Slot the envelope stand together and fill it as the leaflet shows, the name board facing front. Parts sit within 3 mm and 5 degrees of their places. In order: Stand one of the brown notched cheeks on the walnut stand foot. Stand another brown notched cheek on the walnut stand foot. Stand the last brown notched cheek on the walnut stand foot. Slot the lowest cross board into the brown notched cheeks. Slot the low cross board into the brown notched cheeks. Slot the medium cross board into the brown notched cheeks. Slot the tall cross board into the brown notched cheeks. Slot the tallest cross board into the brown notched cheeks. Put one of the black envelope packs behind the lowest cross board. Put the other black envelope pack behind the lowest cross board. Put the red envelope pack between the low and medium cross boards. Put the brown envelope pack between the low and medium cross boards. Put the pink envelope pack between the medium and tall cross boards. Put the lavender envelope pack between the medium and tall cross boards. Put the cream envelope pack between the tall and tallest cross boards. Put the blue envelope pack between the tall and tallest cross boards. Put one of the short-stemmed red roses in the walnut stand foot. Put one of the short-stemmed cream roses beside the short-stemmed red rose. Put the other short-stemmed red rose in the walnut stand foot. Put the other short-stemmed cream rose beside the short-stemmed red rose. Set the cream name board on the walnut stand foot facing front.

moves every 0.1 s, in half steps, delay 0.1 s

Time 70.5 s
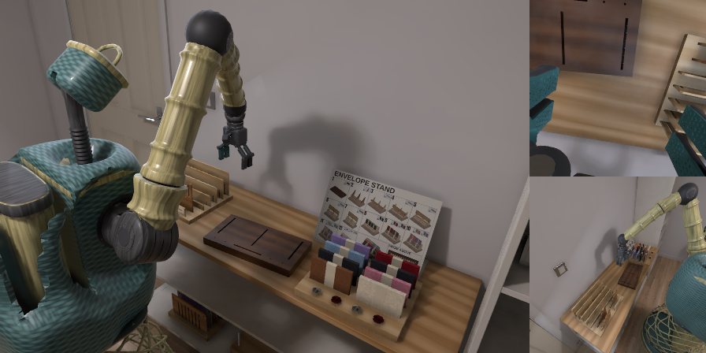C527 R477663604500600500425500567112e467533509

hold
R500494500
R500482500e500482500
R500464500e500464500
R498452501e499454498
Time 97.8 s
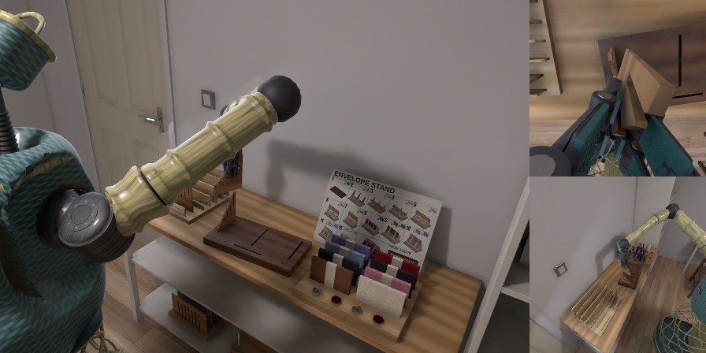C527 R476672598499600497559498419006e510568497

R589492442500464500500e548518421
R589494442500466500500e545520423
R586504444497468499500e540524431
R575518450497470499500
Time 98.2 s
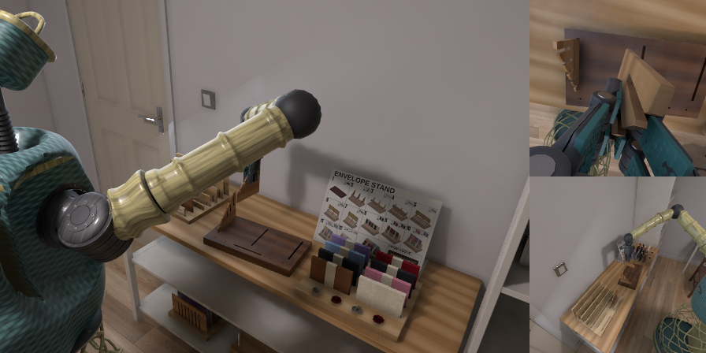C527 R495671585498600496578499437006e521572480

R553540464499478498500
R530556479500486500500
R511566492
R504570498e508532514
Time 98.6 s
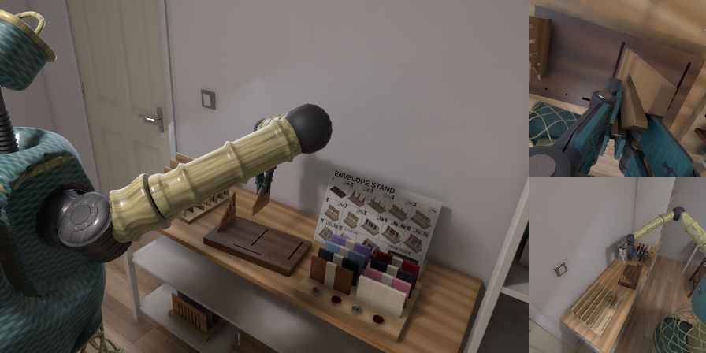C527 R505680578499600495586499450006e526578472

R500570500e506534519
R499572498e506534519
R497570499
R498564501
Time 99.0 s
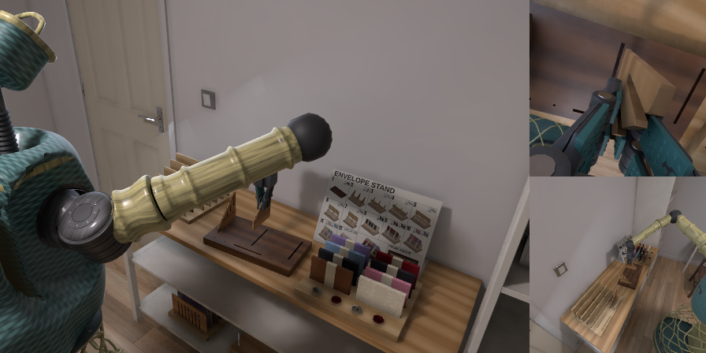C527 R506696578499600495586498449006e528585475

R498548501
R497532499500500500500
R499514498
hold
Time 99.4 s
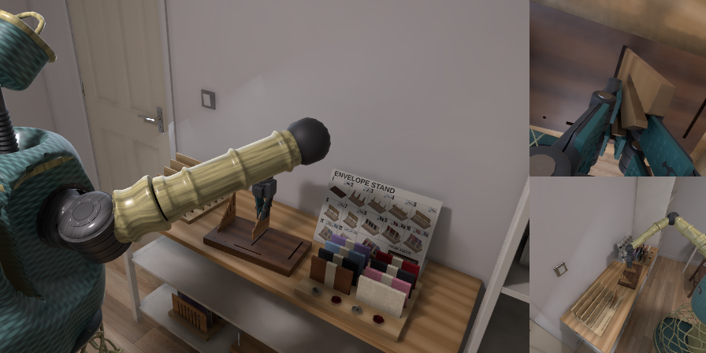C527 R506706578499600495586498450006e528589479

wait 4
R498498501
hold
hold
hold
R493508499
R491518500502500499500
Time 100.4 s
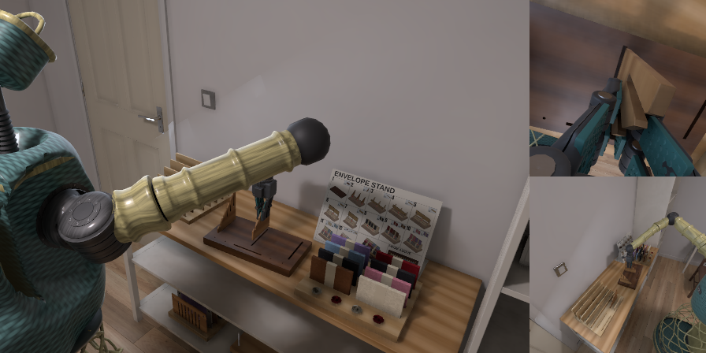C527 R506706578499600495586498450006e528589479

R493522499e503516505
R496518500
R497512499
R500506500
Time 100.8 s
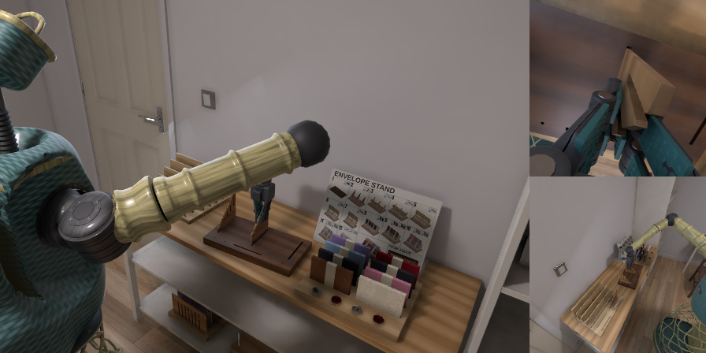C527 R504710578499600496586498450006e528591480

R501506502
R499506503
R500506504
R502506504
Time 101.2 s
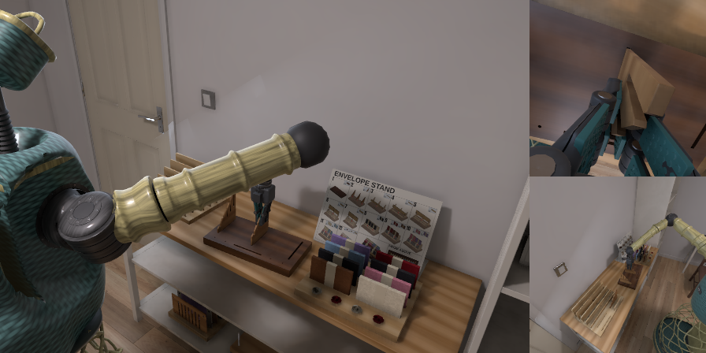C527 R505711579499600496586498449006e528592481

R500504500502500499500
R496502497504500498500
R496502497505500497500
R496500497504500498500
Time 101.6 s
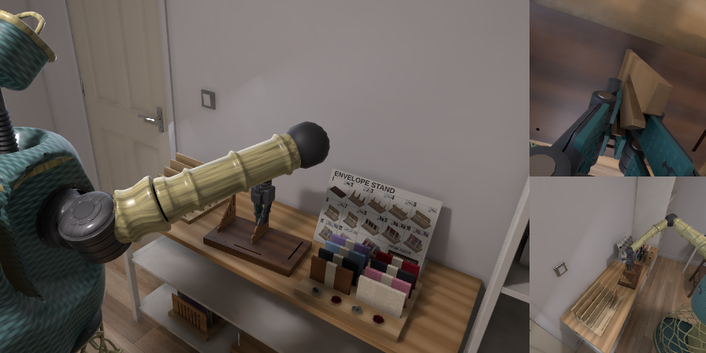C527 R505712579500600497586498450006e528592481

R496498497
hold
hold
hold
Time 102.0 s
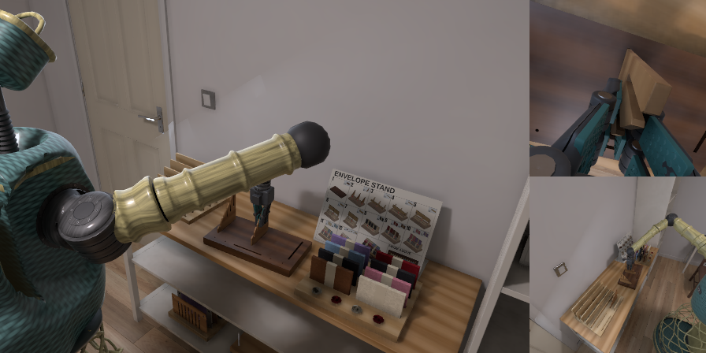C527 R504713578501600498586498450006e528592480

R500508500
R500516500
R499518498
R499514498
R497508499
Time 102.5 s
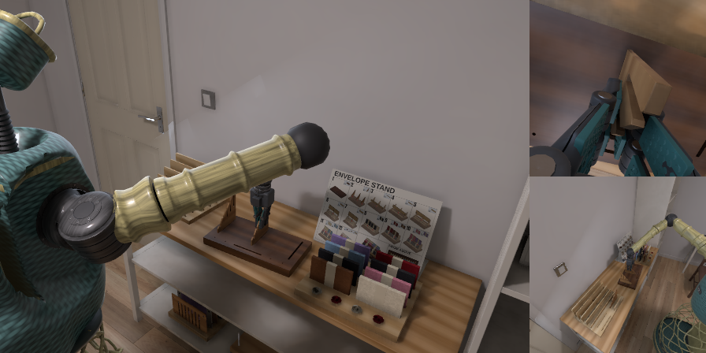C527 R504715578501600498586499449006e528593481

hold
hold
R500504500500500500510
hold
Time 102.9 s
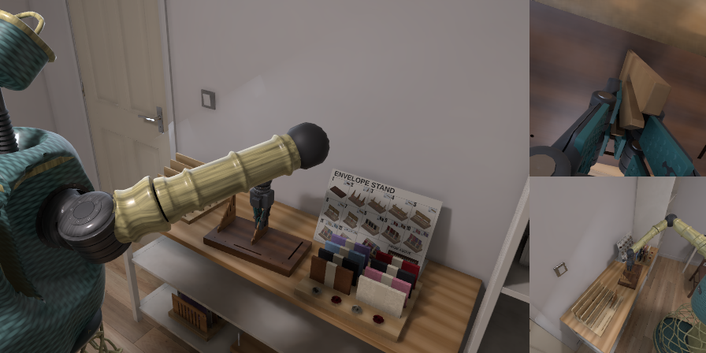C527 R504716578501600498586498450006e528593482

hold
hold
R497498499
hold
